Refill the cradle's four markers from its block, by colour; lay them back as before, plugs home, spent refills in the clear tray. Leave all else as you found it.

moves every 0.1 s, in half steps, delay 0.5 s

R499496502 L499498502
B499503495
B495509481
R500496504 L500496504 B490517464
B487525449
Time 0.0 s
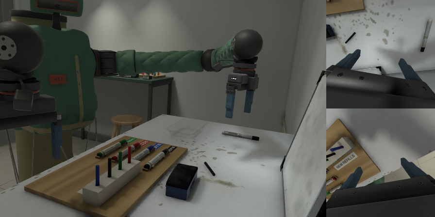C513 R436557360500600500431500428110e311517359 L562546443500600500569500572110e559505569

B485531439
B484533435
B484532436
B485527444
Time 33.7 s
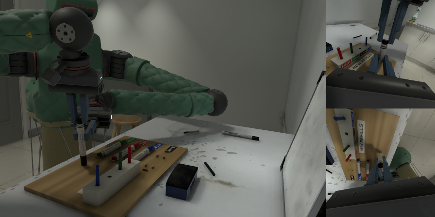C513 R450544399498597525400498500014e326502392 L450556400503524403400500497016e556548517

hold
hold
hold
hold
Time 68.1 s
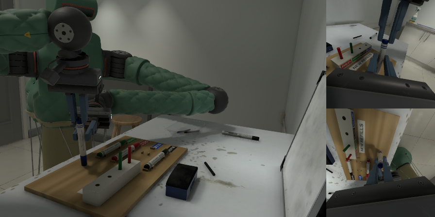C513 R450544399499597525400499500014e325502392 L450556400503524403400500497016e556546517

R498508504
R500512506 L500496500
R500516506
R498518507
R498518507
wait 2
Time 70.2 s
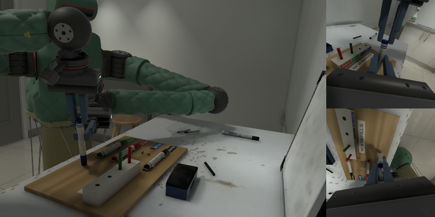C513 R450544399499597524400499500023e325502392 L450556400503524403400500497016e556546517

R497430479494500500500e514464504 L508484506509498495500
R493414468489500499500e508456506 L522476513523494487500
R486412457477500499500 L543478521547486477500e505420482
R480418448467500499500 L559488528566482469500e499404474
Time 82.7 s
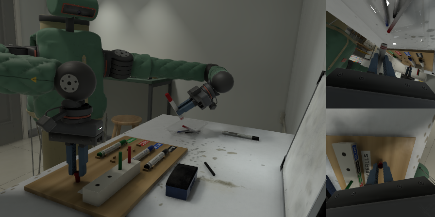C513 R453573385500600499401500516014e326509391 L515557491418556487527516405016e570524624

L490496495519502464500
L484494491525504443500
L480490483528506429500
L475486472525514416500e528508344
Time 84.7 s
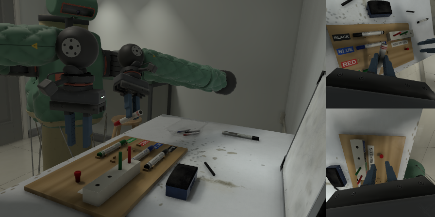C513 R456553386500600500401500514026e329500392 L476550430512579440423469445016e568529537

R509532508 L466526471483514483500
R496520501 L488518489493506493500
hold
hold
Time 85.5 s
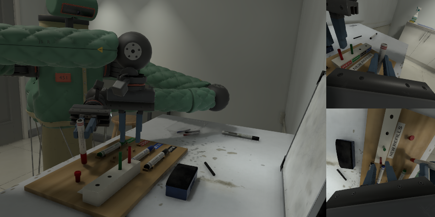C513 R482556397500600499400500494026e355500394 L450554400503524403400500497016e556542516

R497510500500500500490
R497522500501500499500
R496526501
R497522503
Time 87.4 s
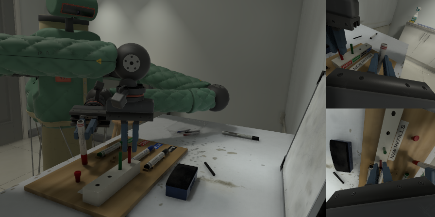C513 R482562397500600500400500495009e355504393 L450555400503524403400500497016e556543516

R499464501e510490502
R499438501e510472505
R499412501
R496394501 L497498503
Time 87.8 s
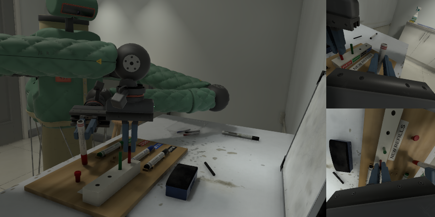C513 R482562397500600500400500495007e355504393 L450555400503524403400500497016e556543516

R494378500e508454509
R476386497506502500500e493458507
R444406494514504501500e462478499
R407434489520504501500e428502491
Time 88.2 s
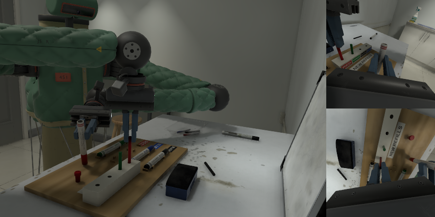C513 R482553397500600500400500495007e355500394 L450555400503524403400500497016e556542516

R385468487524504500500e409522488
R386488489525506502500e406530490
R401500491523506501500
R434508497515504502500
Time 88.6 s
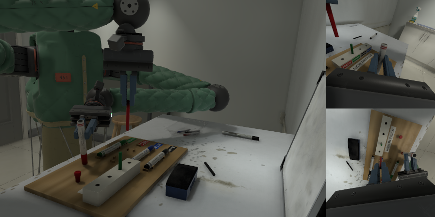C513 R478530397500600503400500495007e354489395 L450555400503524403400500497016e556543516

R469516504
R493516507503500500500
hold
hold
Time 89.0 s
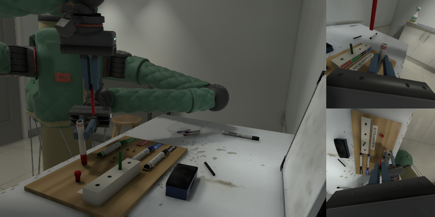C513 R456524394500598519400500499007e335490394 L450555400503525403400500497016e556543516

hold
hold
hold
hold
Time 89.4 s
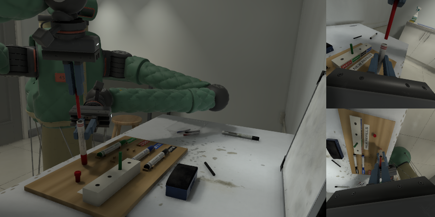C513 R450527394500597524400500500007e326494393 L450555400503524403400500497016e556543516

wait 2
R498506507
R498514510
R498524510
R499532511
R499546514
R499552514e504528496
R499550514e504528496
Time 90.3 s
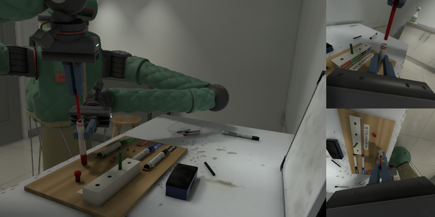C513 R450527394500597524400500500007e326495393 L450555400503524403400500497016e556543516

R499542514e507524496
R501524510
hold
hold
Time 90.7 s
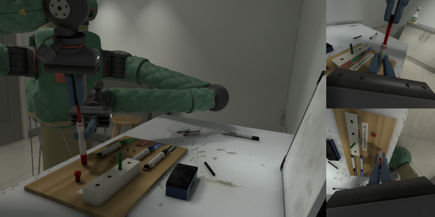C513 R450535397500597524400500500007e325499392 L450555400503524403400500497016e556543516

hold
hold
R499496501500500500519
hold
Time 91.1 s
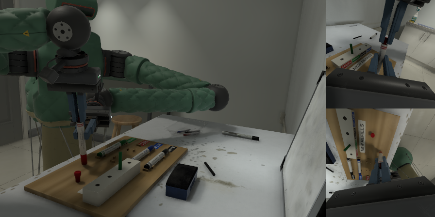C513 R450544399500597524400500500007e324502392 L450555400503524403400500497016e556542516

hold
hold
R500494503
R499478499
R501462492497500500500
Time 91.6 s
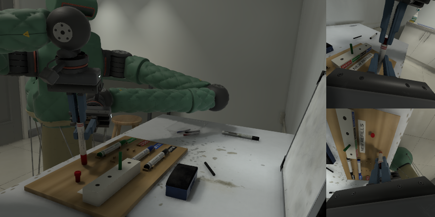C513 R450544399500597524400500500017e324502392 L450555400503524403400500497016e556543516

R504458475490506501500
R508466461480512502500
R510490451473518503500
R512520450469520504500
R509562462476516503500e514512498
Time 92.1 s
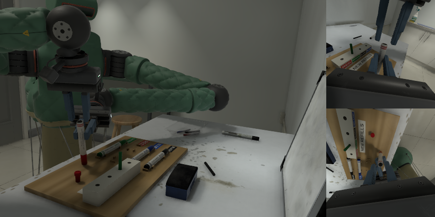C513 R450543398500597524400500500026e324501392 L450555400503524403400500497016e556543516

R506594479484510500500e512534495
R501608492e505552493
R499600499e507554493
R500580503e509546495
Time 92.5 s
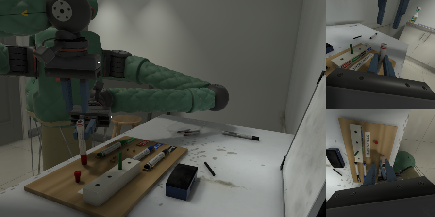C513 R451537391500599512400499508026e326496393 L450555400503524403400500497016e556543516

R500552503
R500520503
hold
hold
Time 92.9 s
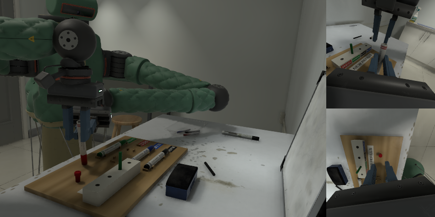C513 R453552385500600500401500516026e327501392 L450555400503524403400500497016e556543516

hold
R499498501
hold
hold
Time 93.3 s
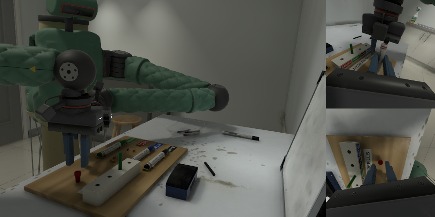C513 R453567385500600500401500516026e326507392 L450555400503524403400500497016e556543516

hold
R500508503500500500496
R500520500
R500528500
R500522500
R500510503
R500500503
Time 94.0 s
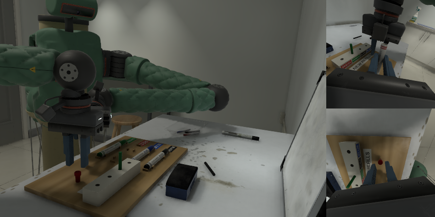C513 R453567385500600500401500516026e326507392 L450555400503524403400500497016e556543516

hold
hold
hold
hold
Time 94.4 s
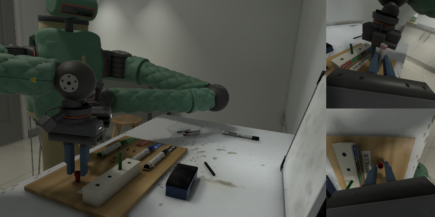C513 R453573385500600500401500516022e327510391 L450555400503525403400500497016e556543516

R500498503500500500496
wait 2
R499496501499500501496
hold
R500496503500500500496
hold
R499498501500500500496
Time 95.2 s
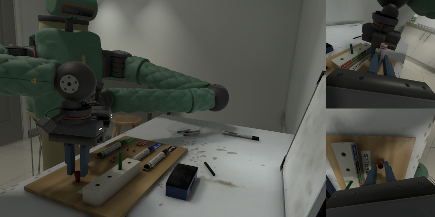C513 R453573385500600500401500516022e327510391 L450555400503524403400500497016e556543516

R500484500
R500462500
R500430503e504472502
R500404503e508456503
R500380503e510450505
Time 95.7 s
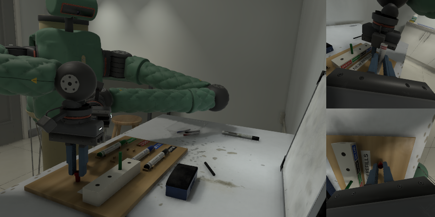C513 R453573385499600500401499516015e327510391 L450555400503524403400500497016e556543516

R498372504503498500500e512454505
R498380513507496499500e510462505
R494398527516490500500e508476503
R489436542526484499500e506498500
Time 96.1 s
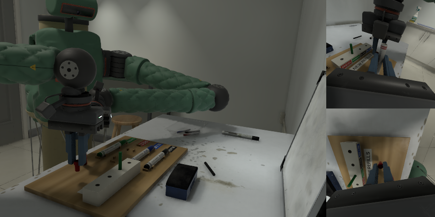C513 R453566385500600500401500516015e327506392 L450555400503525403400500497016e556543516

R485474556533478498500
R487510552530482498500
R492528534517490498500
R496528517506496500500
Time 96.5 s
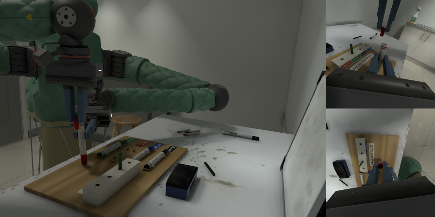C513 R452538386500600503401500514015e327495393 L450555400503524403400500497016e556543516

R499514508
hold
hold
hold
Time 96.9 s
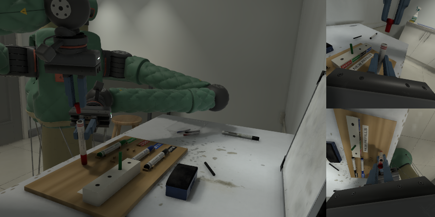C513 R450535396500597523400500501015e325497393 L450555400503525403400500497016e556543516

hold
hold
hold
R500506503500500500490
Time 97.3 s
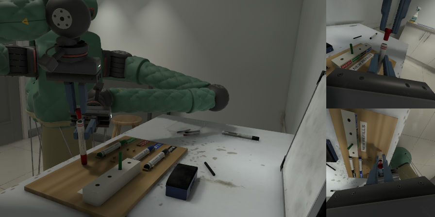C513 R450538397499597524400499500015e325499392 L450555400503524403400500497016e556543516

R500514506503500500500
R498518507
R498518507
R500520506 L500500503
R500518506 L500504503
R500516506
R500512506
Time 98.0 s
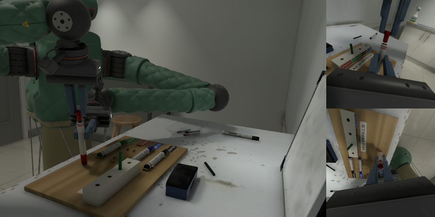C513 R450540398499597525400499500015e325500392 L450555400503524403400500497016e556543516

R500512506
R500518506
R500520506
R500522506
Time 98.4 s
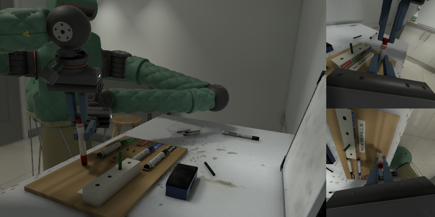C513 R450544399499597526400499500014e325503392 L450556400503525403400500497016e556543516

hold
R500520506
R498508504e510502499
R499496501
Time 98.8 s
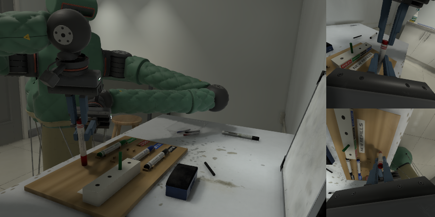C513 R450545399500597525400500500014e325504392 L450556400503525403400501497016e556543516

R499494499
hold
R499494501
L500498503497500500500
hold
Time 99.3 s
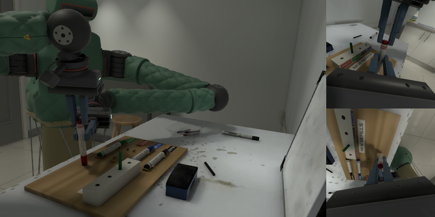C513 R450545399500597526400500500014e325503392 L450556400503525403400500497016e556543516

hold
R499494501
hold
R499492501
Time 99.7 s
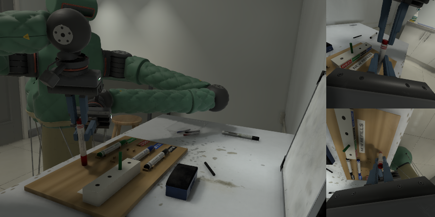C513 R450545399499597526400499500014e325503392 L450556400503525403400500497016e556543516

hold
R500494500
hold
R499500501
R498502504
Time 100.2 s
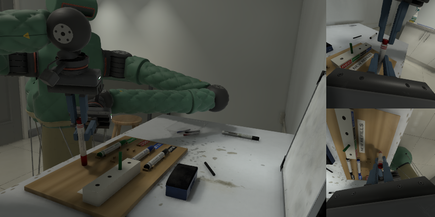C513 R450544399499597526400499500014e325503392 L450556400503524403400500497016e556543516

R498502504
hold
hold
hold
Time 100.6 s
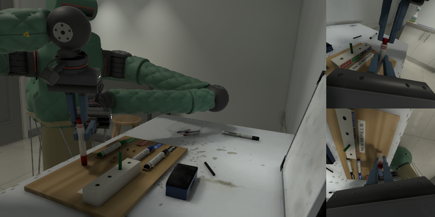C513 R450544398499597526400499500014e325502392 L450556400503524403400500497016e556543516

R499500501 L500498503500500500510
L500498503500500500505
R500500503
hold
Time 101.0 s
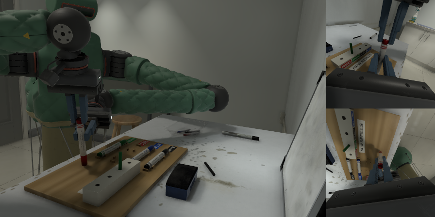C513 R450545399499597525400499500014e325503392 L450556400503524403400500497016e556543516

hold
hold
hold
L500498500
hold
